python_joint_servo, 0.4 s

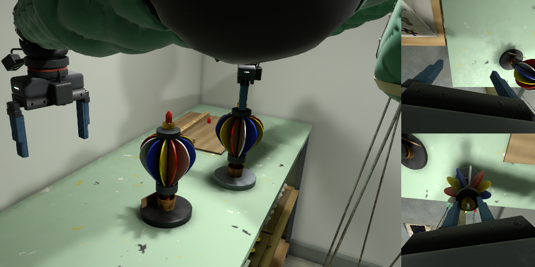R joints 65 28 -90 123 65 -93 63, 519 44 262, 0 0 -100, 53 -85 0, 40. L joints -3 80 -9 112 76 -82 23, 579 620 291, 0 0 -100, 0 -100 0, 110. Torso joints 928. Base. Camera 14 948 547, 55 -76 -35, -80 -60 6
right.servo_j([1.130, 0.482, -1.564, 2.151, 1.126, -1.617, 1.100])
right.gripper.move(0.040)
left.servo_j([-0.057, 1.403, -0.154, 1.946, 1.334, -1.436, 0.396])
left.gripper.move(0.110)
torso.move(0.928)
base.move(0.000, 0.000, 0.000)

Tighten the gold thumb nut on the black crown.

right.servo_j([1.243, 0.481, -1.674, 2.153, 1.177, -1.521, 0.245])
left.servo_j([-0.058, 1.405, -0.152, 1.947, 1.336, -1.437, 0.396])
torso.move(0.927)
